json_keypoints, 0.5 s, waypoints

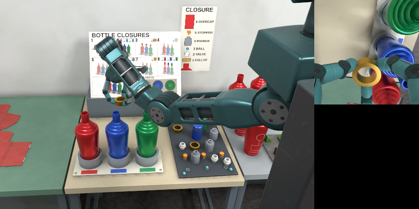R 542 326 243, 0 0 -100, -87 49 0, 34, tips 0 -24 152, 21 12 152, -23 13 151. Base. Camera -422 391 839, 82 -18 -54, -19 -98 2
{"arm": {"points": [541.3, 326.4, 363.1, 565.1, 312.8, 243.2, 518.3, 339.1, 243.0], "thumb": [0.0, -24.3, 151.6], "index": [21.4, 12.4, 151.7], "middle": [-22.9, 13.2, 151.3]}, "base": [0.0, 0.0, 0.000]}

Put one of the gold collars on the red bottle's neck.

{"arm": {"points": [495.2, 434.7, 383.8, 513.1, 427.3, 263.7, 477.3, 442.9, 263.8], "thumb": [0.0, 11.3, 129.6], "index": [-21.0, -12.3, 115.5], "middle": [19.3, -11.3, 117.1]}, "base": [-0.1, 0.0, 0.000]}
